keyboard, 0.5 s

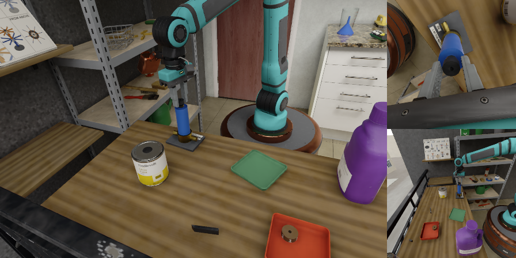R -77 368 710, 1 100 0, -69 0 -73, 32. Camera 542, -5 57 82, 100 9 0

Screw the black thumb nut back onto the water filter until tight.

> f1 q59
